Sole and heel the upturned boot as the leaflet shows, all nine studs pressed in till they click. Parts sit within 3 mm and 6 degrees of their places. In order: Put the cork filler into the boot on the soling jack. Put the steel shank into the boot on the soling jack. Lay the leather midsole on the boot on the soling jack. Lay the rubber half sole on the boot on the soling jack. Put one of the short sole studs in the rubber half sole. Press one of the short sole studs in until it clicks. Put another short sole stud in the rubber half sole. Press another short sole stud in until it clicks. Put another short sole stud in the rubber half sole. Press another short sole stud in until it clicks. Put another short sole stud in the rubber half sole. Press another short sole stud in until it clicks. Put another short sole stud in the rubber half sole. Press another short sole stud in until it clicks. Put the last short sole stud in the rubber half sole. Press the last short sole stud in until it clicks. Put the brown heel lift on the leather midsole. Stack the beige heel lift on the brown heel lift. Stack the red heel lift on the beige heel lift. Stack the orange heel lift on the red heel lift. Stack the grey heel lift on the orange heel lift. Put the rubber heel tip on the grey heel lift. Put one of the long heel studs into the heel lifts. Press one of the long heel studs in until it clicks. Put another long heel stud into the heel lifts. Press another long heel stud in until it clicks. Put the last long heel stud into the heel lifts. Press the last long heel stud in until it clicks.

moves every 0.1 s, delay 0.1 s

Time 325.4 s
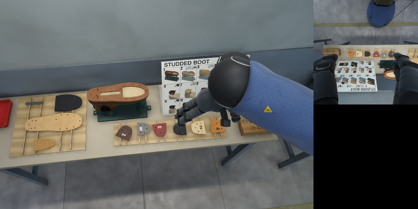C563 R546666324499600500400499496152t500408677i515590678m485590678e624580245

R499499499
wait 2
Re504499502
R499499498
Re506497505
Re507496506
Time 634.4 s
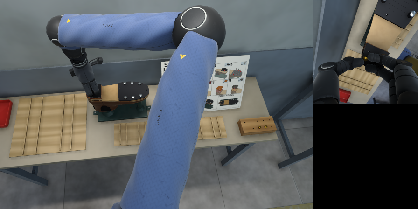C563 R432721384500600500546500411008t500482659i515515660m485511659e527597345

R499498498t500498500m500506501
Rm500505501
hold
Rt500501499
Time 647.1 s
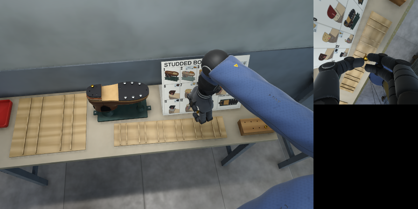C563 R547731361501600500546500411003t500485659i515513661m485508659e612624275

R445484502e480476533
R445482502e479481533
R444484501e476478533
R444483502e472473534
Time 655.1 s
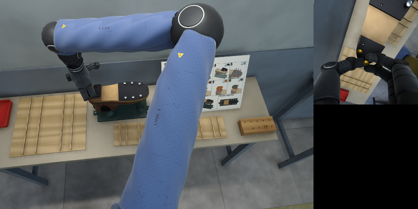C563 R430721379500600500546500411000t500489658i515508659m485506659e525595345

hold
hold
Rt500501500i500499500
Rt500499500i500499500
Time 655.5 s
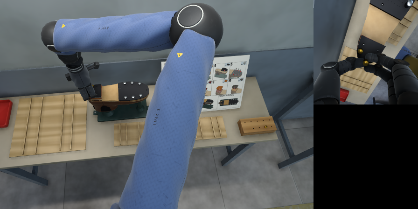C563 R429721379500600500546500411000t500489658i515508659m485506659e525595345

Rt500498500i500502500m500502500
Rt500497500i500503500m500503500
Rt500496500i500505500m500505500
Rt500493500i500508500m500510500
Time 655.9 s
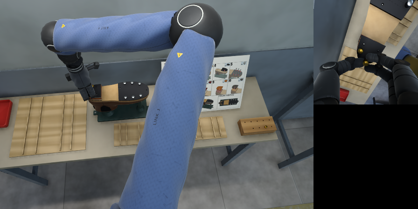C563 R429721379500600500546500411000t500487658i515510659m485508659e525595345

Ri500507500m500509501
Rm500507501
Ri500503501m500504501
hold
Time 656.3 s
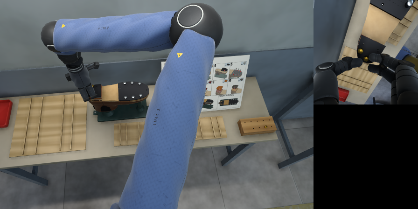C563 R429721379500600500546500411014t500480658i515517659m485517659e525595345

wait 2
Rt500501500i500499500m500499500
R499498499
R499497499
R499494499
R499491499
R497490500
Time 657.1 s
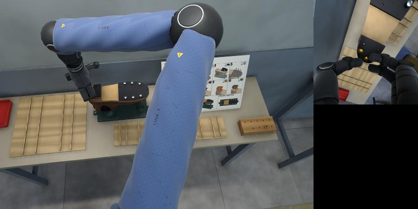C563 R429720379500600500546500411014t500481658i515517660m485517660e525595345

R495491501
R493494504
R491498506
R493502505
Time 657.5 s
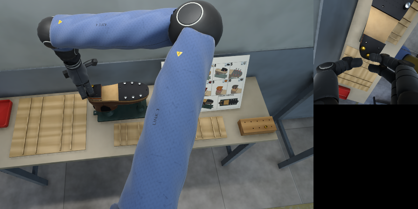C563 R428717380500600500546500411014t500481658i515517660m485517660e524593345

R496504503
R498506500
R499507499
R499509498i500501501
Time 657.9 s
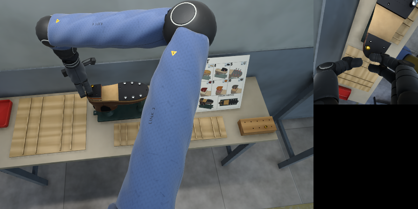C563 R426719382500600500546500411014t500481658i515517659m485517660e521595346

R498512499
R498511500
Ri500502506
Ri500502507
